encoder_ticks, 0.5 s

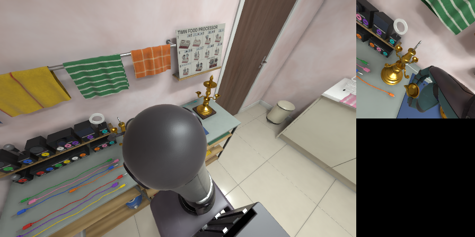R joints -76 15 -60 126 -9 12 32, 457 111 1083, 0 -1 -100, 100 -6 0, 36, tips 15 20 124, 23 71 125, 6 71 125, -10 43 56, -22 42 50. Torso joints 770. Base. Camera 9 114 1655, 58 -35 -74, -52 -86 0
1188,2213,1361,3482,1944,2187,2409,36,15,20,124,23,71,125,6,71,125,-10,43,56,-22,42,50,770,0,0,2048

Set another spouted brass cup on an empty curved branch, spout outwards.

1757,2248,1974,3335,2230,2189,1853,21,16,31,122,23,66,124,6,65,123,-10,42,56,-21,42,50,770,0,0,2048
